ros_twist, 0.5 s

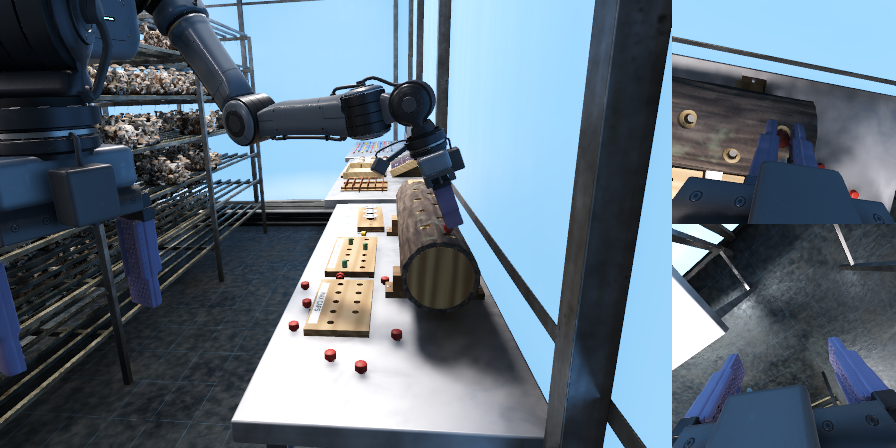R 547 -304 232, 0 0 -100, 0 -100 0, 94. L 663 270 175, 31 13 -94, 40 -92 0, 16. Base. Camera 860 -460 381, -49 83 -28, 86 50 -4

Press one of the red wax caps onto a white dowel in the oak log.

right_twist: {linear: {x: 0.000, y: 0.000, z: 0.000}, angular: {x: 0.00, y: 0.00, z: 0.00}}
right_gripper: {position: 0.094}
left_twist: {linear: {x: 0.000, y: -0.002, z: -0.040}, angular: {x: 0.00, y: 0.00, z: 0.00}}
left_gripper: {position: 0.000}
cmd_vel: {linear: {x: 0.000, y: 0.000}, angular: {z: 0.000}}
